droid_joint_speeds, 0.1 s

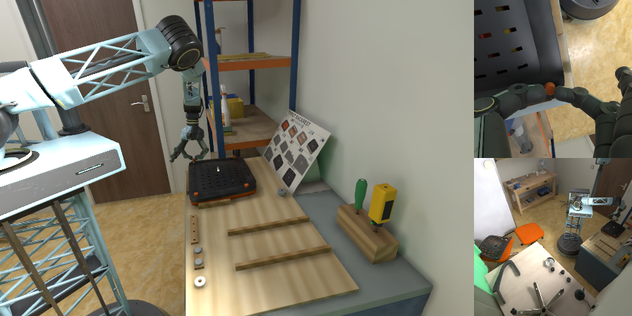R joints -73 73 50 86 -56 62 -76, -109 677 73, 3 -19 -98, -82 -57 8, 10, tips 0 -22 158, 30 100 174, 0 11 161, -30 105 172. Torso joints 689. Base. Camera 798 -8 588, -60 68 -43, 77 64 -5

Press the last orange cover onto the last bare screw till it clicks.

[0.00, 0.01, -0.01, 0.00, -0.01, -0.01, 0.00, 1.00, 0.000, 0.000, 0.000, 0.000, 0.000, 0.000, 0.000, 0.000, 0.000, 0.000, 0.000, 0.000, 0.000, 0.000, 0.000, 0.00]
